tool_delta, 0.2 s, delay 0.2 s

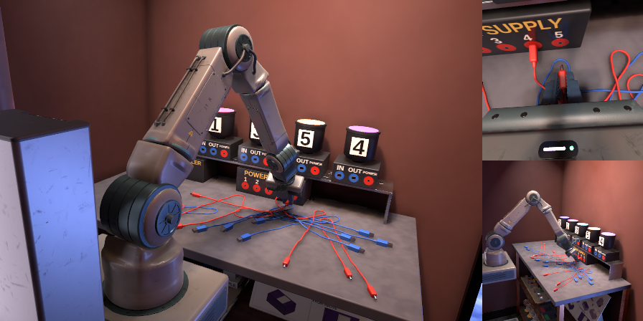R 182 462 1043, 23 82 52, 91 0 -42, 12. Base. Camera 502, 2 30 95, 100 -6 0

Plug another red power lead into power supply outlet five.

R528500518500500500488 B500500500
